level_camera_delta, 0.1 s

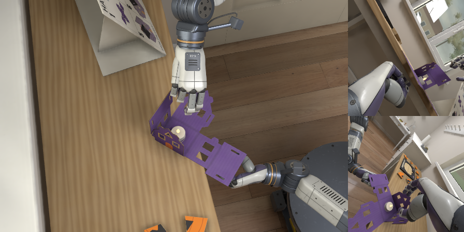R 26 957 505, -16 98 -14, 10 -13 -99, 40, tips 15 19 124, 23 74 126, 6 74 126, -10 40 66, -21 40 59. L 107 1149 433, -75 -22 63, 64 0 77, 0, tips 21 -44 80, 17 -47 124, 6 -44 74, -10 -40 66, -22 -39 60. Camera 1835, -1 90 43, 100 1 0

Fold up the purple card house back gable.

R518509528473509505500t500500500i500501500m500500500r500500500l500500500 L500500500500500500500t500500500i499499501m500500501r500500500l500500500
